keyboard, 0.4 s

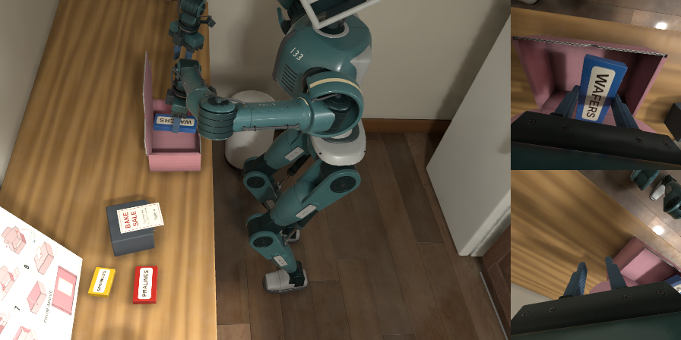R -144 1056 1344, -18 98 -1, 76 13 -64, 34. L -138 1113 1113, -17 99 1, -3 0 -100, 56. Base. Camera 1227, 7 76 64, 100 -10 0

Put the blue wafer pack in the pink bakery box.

L> a9 f2 w54 q6 x12
